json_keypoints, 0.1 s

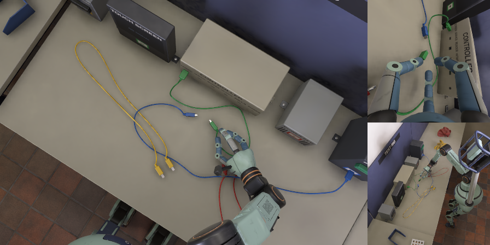R 533 -76 51, 42 78 -47, 87 -20 45, 27, tips 0 -22 147, 19 11 147, -19 11 147. Base. Camera 391 -10 1184, 10 6 -99, 54 -84 0
{"arm": {"points": [482.6, -169.2, 107.0, 512.3, -71.3, 40.0, 553.6, -80.8, 61.2], "thumb": [0.0, -22.0, 146.6], "index": [18.8, 10.8, 146.9], "middle": [-18.6, 10.6, 146.9]}, "base": [0.0, 0.0, 0.000]}

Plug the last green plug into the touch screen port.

{"arm": {"points": [486.9, -152.6, 100.0, 517.4, -54.9, 33.0, 558.8, -64.8, 54.3], "thumb": [0.0, -21.7, 146.9], "index": [18.9, 10.9, 146.9], "middle": [-18.7, 10.6, 146.9]}}
